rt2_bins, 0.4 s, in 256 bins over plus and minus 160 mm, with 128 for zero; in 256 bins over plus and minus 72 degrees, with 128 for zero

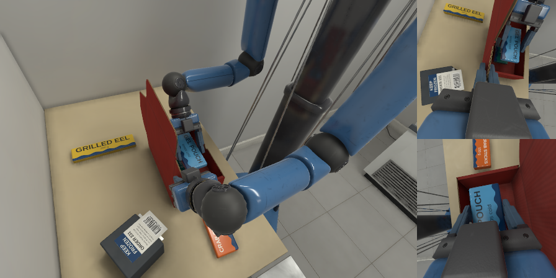R 372 -114 977, 16 61 -77, 96 -27 -1, 71. L 494 -11 1061, -17 -70 -69, -97 24 0, 8. Base. Camera 689 215 1559, -52 -43 -74, -73 67 12

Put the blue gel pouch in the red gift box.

0 130 134 128 128 128 128 76 128 128 128 128 128 128 234 128 128 128
